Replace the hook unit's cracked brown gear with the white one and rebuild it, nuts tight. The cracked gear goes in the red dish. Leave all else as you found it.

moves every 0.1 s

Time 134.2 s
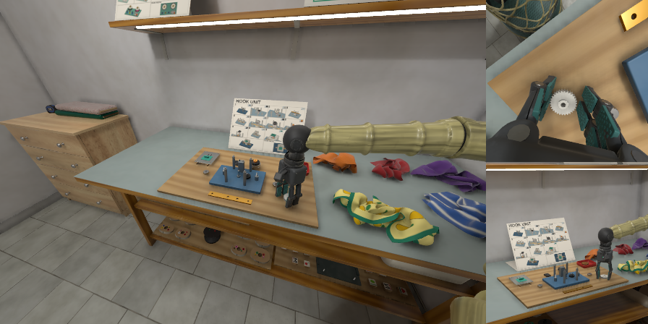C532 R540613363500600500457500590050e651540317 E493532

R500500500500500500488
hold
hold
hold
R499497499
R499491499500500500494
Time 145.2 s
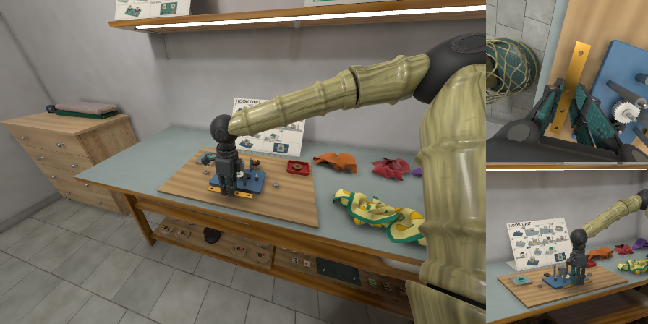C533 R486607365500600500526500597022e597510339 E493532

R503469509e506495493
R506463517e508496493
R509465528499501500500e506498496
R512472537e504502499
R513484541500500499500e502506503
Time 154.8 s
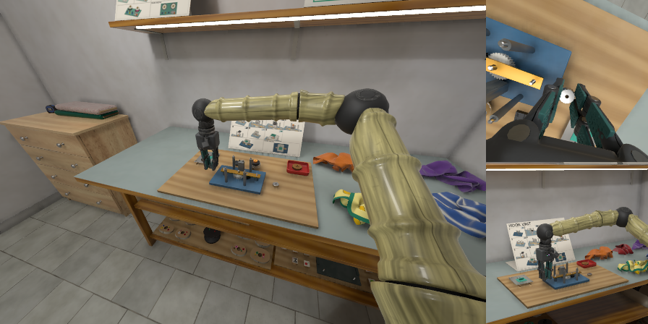C533 R465602401500600501402500519022e577535360 E493532

R537478489e536489487
R533482490499499499500e530492488
R523493493
R512503496
R504505499
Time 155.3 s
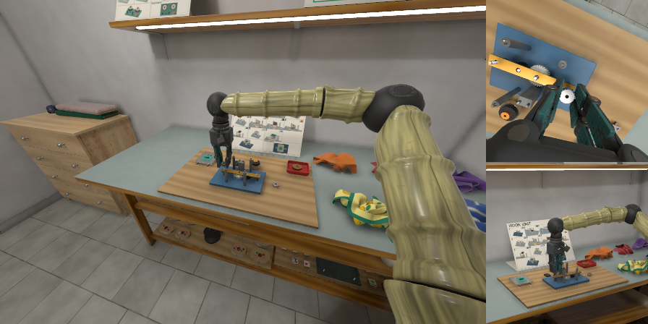C532 R478597398501600500402501519022e591532355 E493532

R501502500
R500501500
hold
hold
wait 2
R498500499
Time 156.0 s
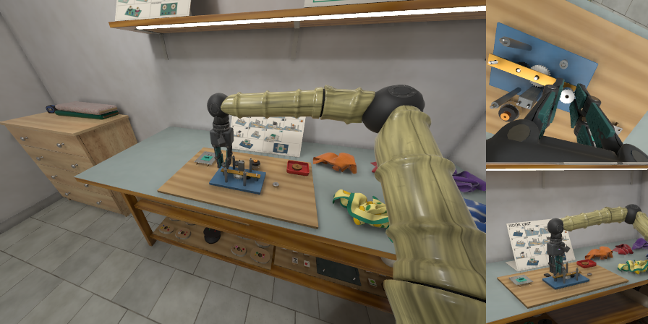C532 R479598398501600500402501519022e591532355 E493532

R497500499501500500500
R498502500
R499504500
R500505500
R500505500
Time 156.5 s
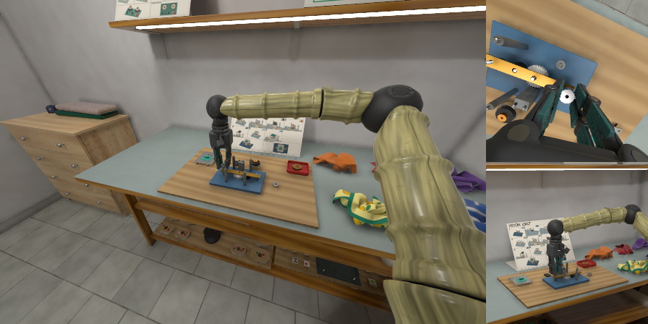C532 R478599398501600501402501519022e591532355 E493532

R500505500
R500507500
R500506500
R500504500
R500500500
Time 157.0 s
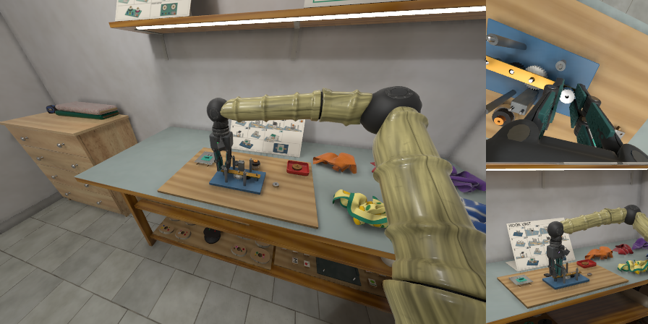C532 R478602398501600501402501519022e591533356 E493532

hold
hold
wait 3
R499500500500522500500
R498500500500545501500e496487495
R498500500501552500500
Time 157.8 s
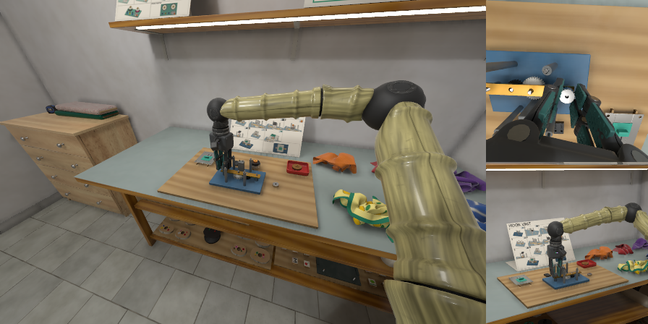C532 R478602398501600500419500558022e590530355 E493532

R498500500501552500500e494483493
R498500500501552500500
R498500500500552500500e493482492
R498500500500553500500
R498500500501554500500e491480490
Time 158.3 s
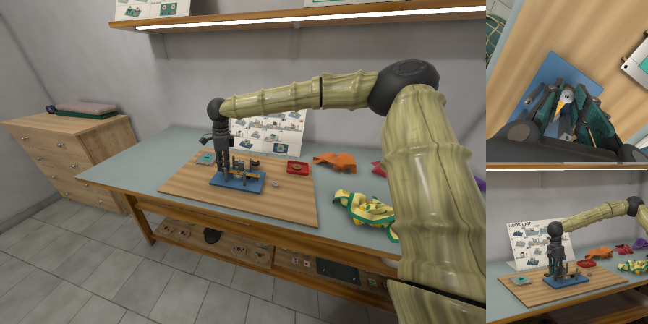C532 R478602398500600500505500600022e586520350 E493532

R497500500501555500500
R497500500500555500500e487478489
R497500500500555500500
R497500500500555500500e485478487
R497500500500554500500
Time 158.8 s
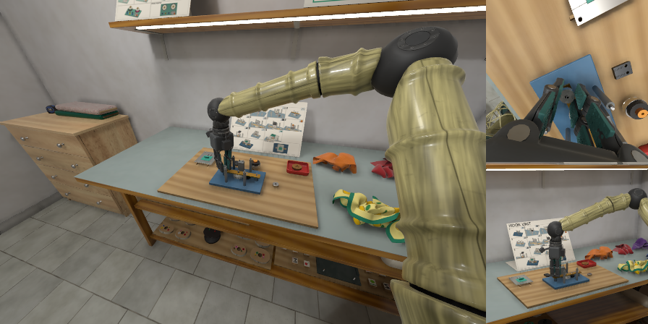C532 R478602398500600500584500555022e579508344 E493532

R497500500500555500500e481477486
R496500500500555499500
R496500500500555499500e476476484
R496500500500555499500e475478483
R496500501500555500500e471477481
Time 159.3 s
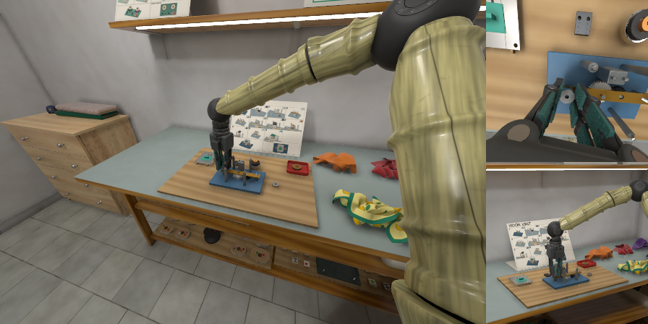C532 R478602398500600499584499446022e568495335 E493532

R496500501501554499500e468477480
R495500501501555499500e465478479
R495500501501555499500e464480478
R495501502502555500500e462482478
R495501502502554500500e460484477
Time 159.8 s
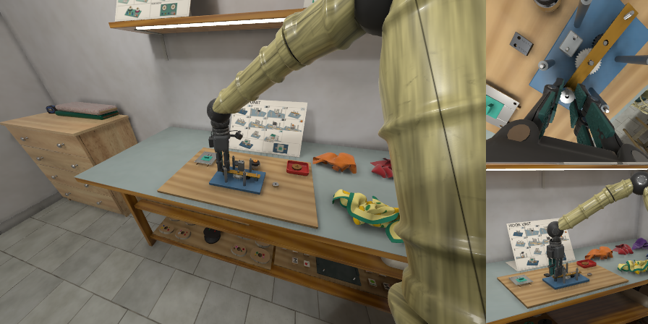C532 R478602398501600499506499400022e550484324 E493532

R495501502502554500500e458486477
R495501503502539500500
R495501503502515500510
R495501502501485501500
R496500502500459501500e530509517
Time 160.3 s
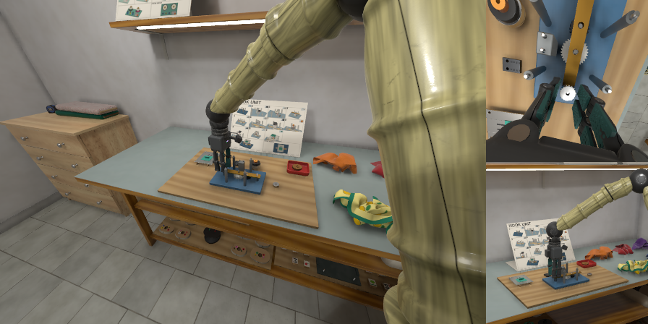C532 R477603398501600500471500404033e541481318 E493532

R500500500500445501500e541514523
R502499499500441501500
R500500499500442501500e540520523
R500500499499442501500
R501500499499442501500e535524523
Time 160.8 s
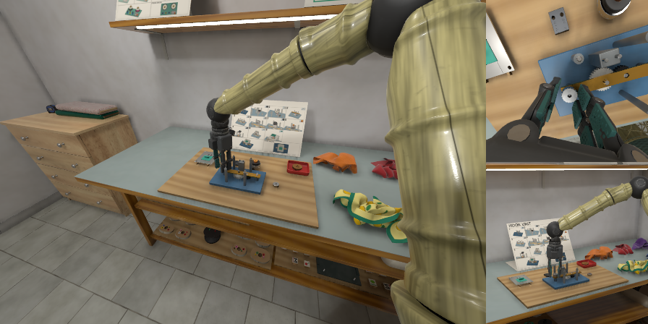C532 R477602398500600499565499424033e561490331 E493532

R500500499500442501500e532525522
R500500500500442501500
R500500500500442500500e524526519
R500500499500442500500
R500501500500444500500e520525516
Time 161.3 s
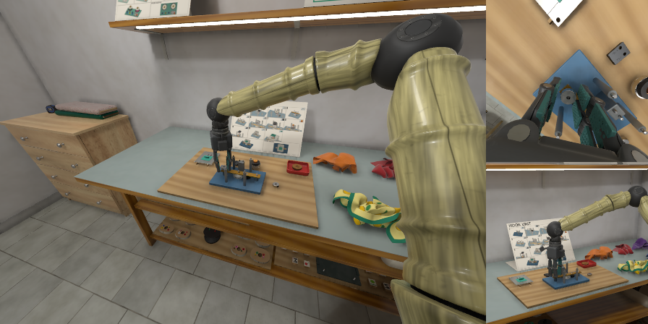C532 R477602398500600500593500536032e576504341 E493532

R500501499500445500500
R500501500500445501500e516524513
R500500499500445501500e515524513
R501500499500446500500
R500500499500446500500e510521511
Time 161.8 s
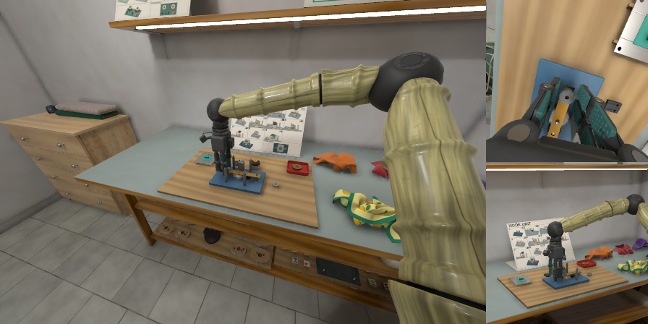C532 R477602398500600500516500599032e584517349 E493532

R499500500500447500500
R500501500500447500500e508521510
R500500499500447500500
R500500500500447500500e507519508
R499500500500447500500
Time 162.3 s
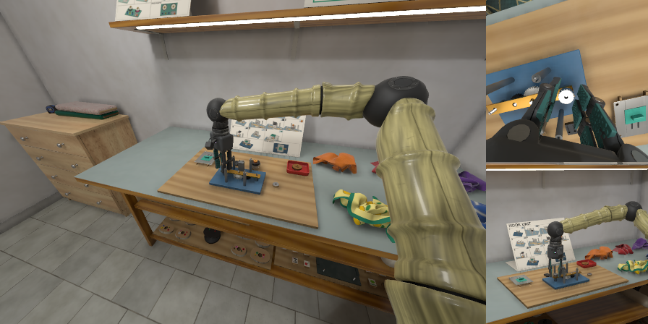C532 R477602398500600501424500565032e589528354 E493532

R500501500500447500500e505518507
R500500499500448500500e506518507
R500500499500449500500
R499500500500449500500e503515506
R500500500500449499500
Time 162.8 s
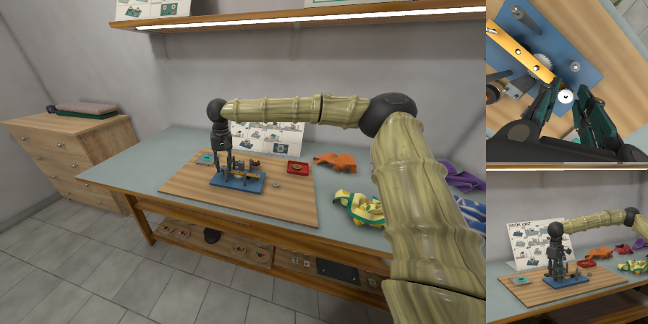C532 R477602398500600501402500482032e591537357 E493532

R500500500500454499500e502514505
R500499500500473500500
hold
R499500500500499500500
R499500499
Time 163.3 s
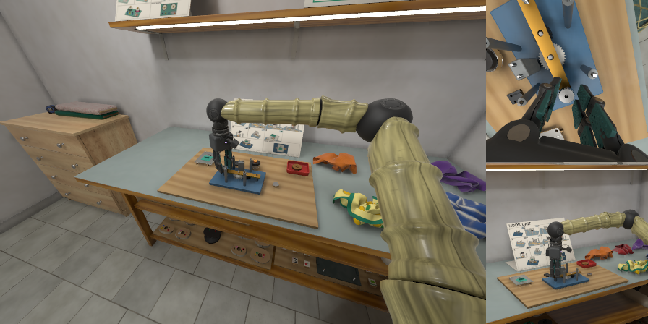C532 R477602398501600501418501442033e592540359 E493532

R500500499500505500487
R501500500500524500500
R501500500500542500500e499489496
R500500500500550500494
R500500500500551500500e497487495
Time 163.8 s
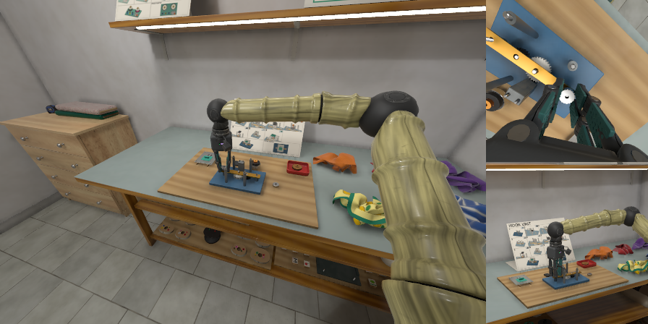C532 R478602398501600501400501502023e591536357 E493532

R499500500500552500500
R499500500500552500500e496483493
R499500500501553500500e497484493
R499500500501553500500
R499500500500553500500e495482492
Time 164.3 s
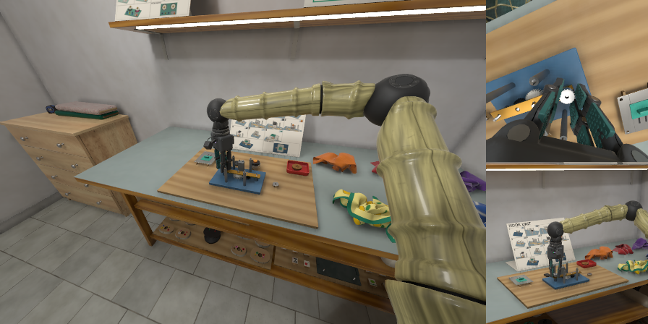C532 R478602398501600500448500585023e589527353 E493532

R499500500500553500500e494483492
R499500500501553500500e493481491
R499500500500553500500
R499500500500554500500e490480490
R498500500500554499500
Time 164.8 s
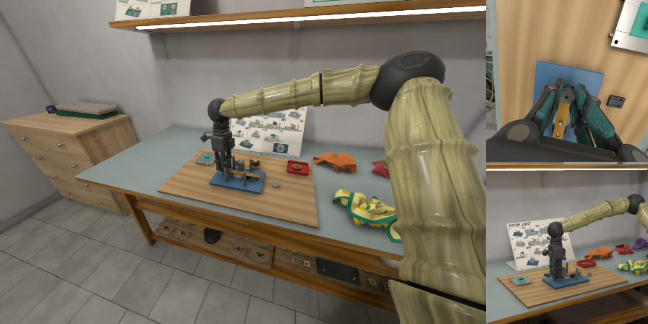C532 R478602398500600500536500593023e584516348 E493532

R498500500500555499500e487478489
R498499500500556500500
R498499500500555500500e484477487
R498499500500555499500
R498499501500556499500e479476484
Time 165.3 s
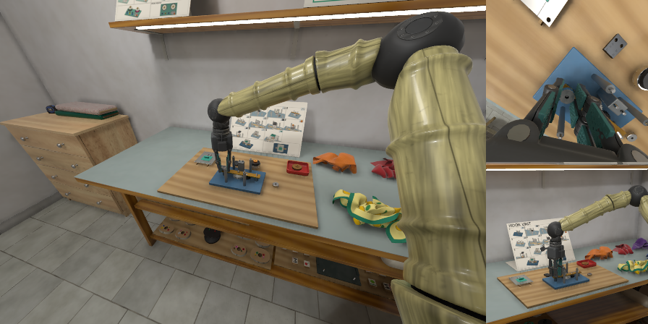C532 R478603398500600499600500504023e576504341 E493532

R498499501500556499500
R497499501500557499500e474475482
R497499501501558499500
R497500501501558499500e467475478
R497500502501558498500e464478478
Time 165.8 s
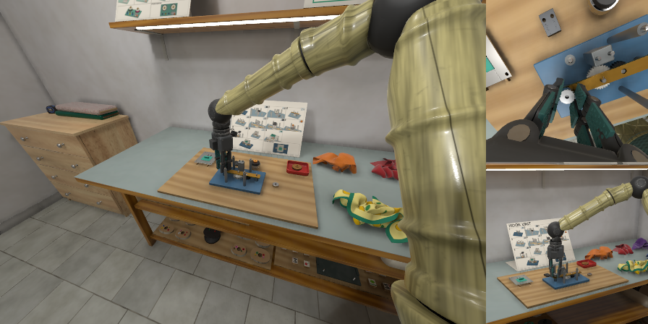C532 R478603398500600499549499413023e562491331 E493532

R497500502501558498500
R496500502501559499500e458480475
R496500502502559499500e458484476
R496500503502547499500
R496500503502524500500
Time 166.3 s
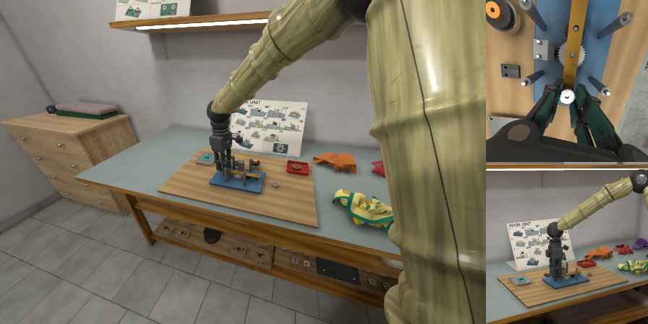C532 R478603398502600499454500411023e542481319 E493532

R497500503502495501510
R497500502501466501509e525507514
R498500501500447501500
R500499499500441501500e542517524
R500499499500441501500
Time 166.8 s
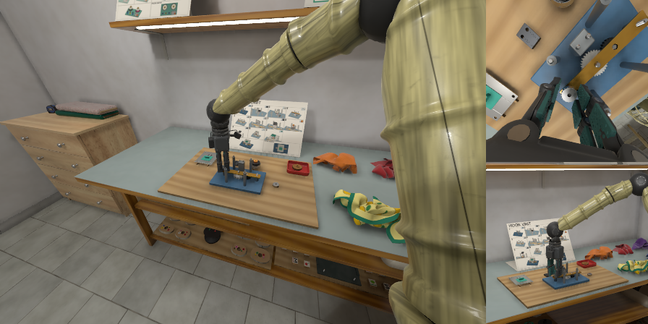C532 R477602398500600500530500405032e554486326 E493532

R501500499499442501500e537523523
R500500499499442501500e536526523
R501500500500442501500
R500500500500442500500e527525520
R499500499500443500500
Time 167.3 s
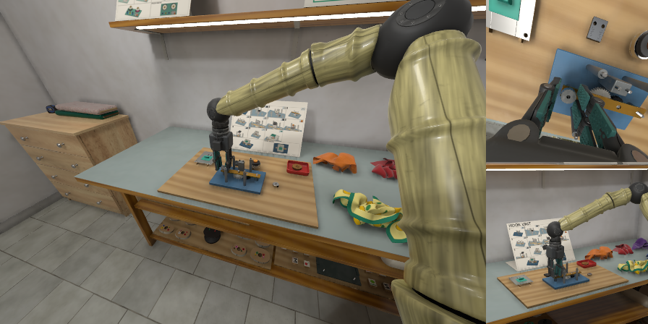C532 R478602398500600500599499485032e572499338 E493532

R500501500500444501500e522525517
R501500499500444501500e521526516
R500500499500445500500
R500501500500445500500e515524514
R499500499500445500500
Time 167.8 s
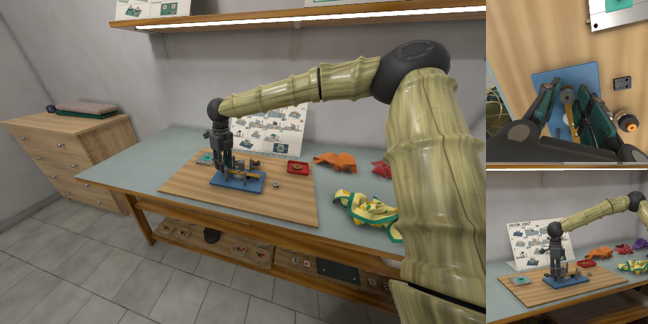C532 R478602398500600500562500579032e582512346 E493532

R501501500500445500500e513523512
R500500499500446500500
R500500500500447500500e510521510
R499500499500447500500
R500501499500447500500e508520509
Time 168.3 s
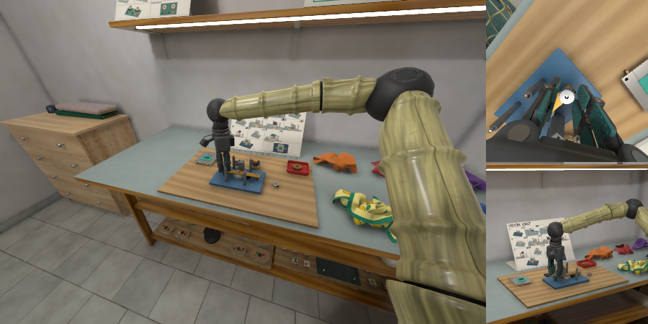C532 R478602398501600501474500597032e587523352 E493532

R500500500500447500500
R500500500500447500500e506519508
R500500500500447500500
R500500500500447500500e505517507
R500500500500448500500
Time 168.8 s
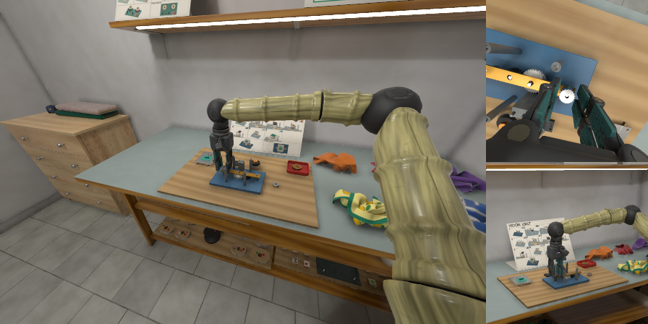C532 R478602398500600501404500529032e591533356 E493532

R499501499500449500500e503516506
R500500499500449499500
R500500500500450499500e502515505
R499499500500465500500
R500500500499485500500
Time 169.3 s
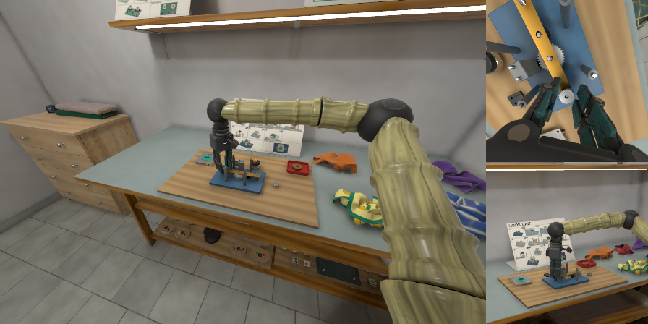C532 R478602398500600502417501445032e592541358 E493532

hold
hold
R500501500500522500487e498495499
R500500500501544500500
R499499500501551500500e498486495
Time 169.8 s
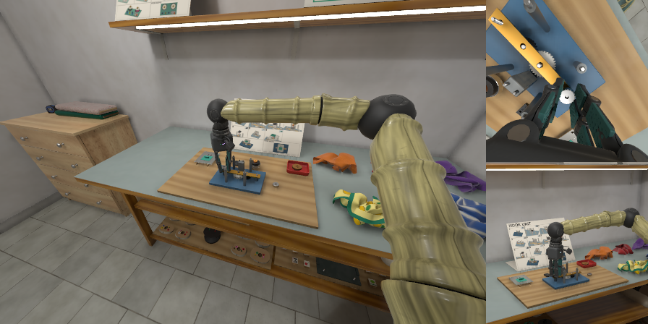C532 R478602398501600501402501481023e592538358 E493532

R500499500500551500500
R500499500500551500500e497485494
R500499500501552500494
R500499500500553500500e496484494
R499499500500553500500
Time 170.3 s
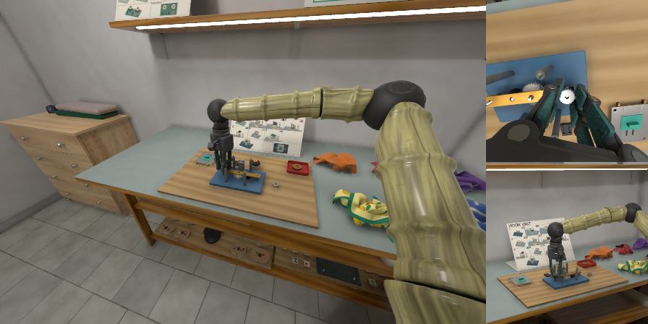C532 R478603398500600500430500572022e590530355 E493532

R499499500500554500500e494483493
R499499500500553500500
R499499500500553500500e493481491
R499499500500553499500e492481491
R499499500500553499500
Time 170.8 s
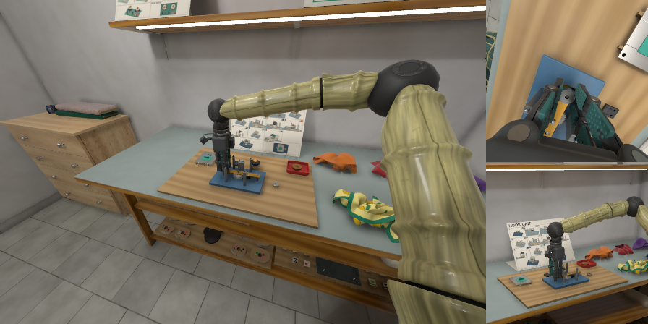C532 R478602398500600500524500597022e586520350 E493532

R499499500500553500500e489479490
R499499500500553500500
R499499501500554499500e486478488
R498499501500555499500
R498499501500555499500e483477486
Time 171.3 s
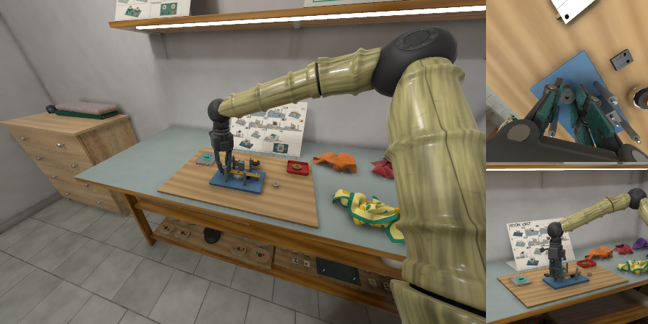C532 R478603398500600499596500529022e579508344 E493532

R498499501501555499500
R498499501501556499500e479475484
R498499501500557499500
R498499501500559499500e472474480
R498499501501559499500
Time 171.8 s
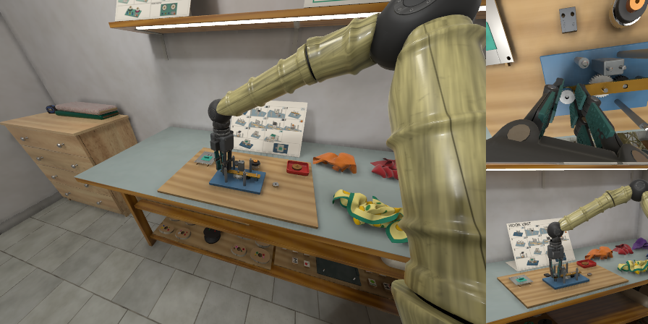C532 R478603398500600499570499428022e567495335 E493532

R497499501501558498500e465475477
R497499502501558498500
R497499502501558499500e460479476
R497499502502559499500e459482476
R497499503502551499500
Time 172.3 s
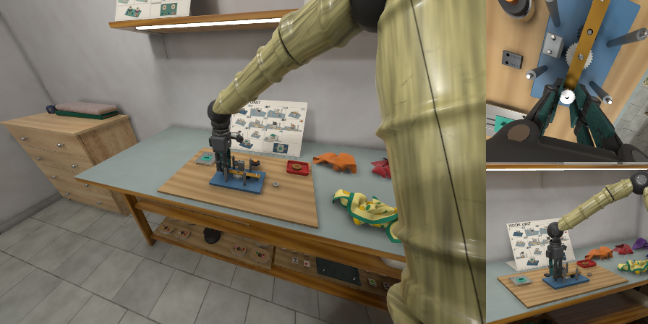C532 R478603398501600499468499405022e548483323 E493532

R497499503502529500500
R497499503502502500510e488496493
R497499502501471500500e511503506
R497499502501449501500
R501500500500442501500e541516523
